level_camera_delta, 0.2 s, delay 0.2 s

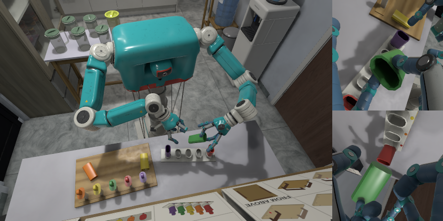R 73 752 395, 59 78 -23, 48 -10 87, 56, tips 0 -50 123, 19 0 91, 0 20 123, -19 0 91. L 174 730 363, -73 63 -27, -68 -72 14, 21, tips 0 16 122, 75 0 122, 0 -18 123, -75 0 122. Base. Camera 1732, 0 82 57, 100 0 0

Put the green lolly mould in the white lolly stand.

R438521490512529512501t500500500i500500500m500501501r500500500 L464503499495491472485t500489494i500500500m500518491r500500500 B500500500
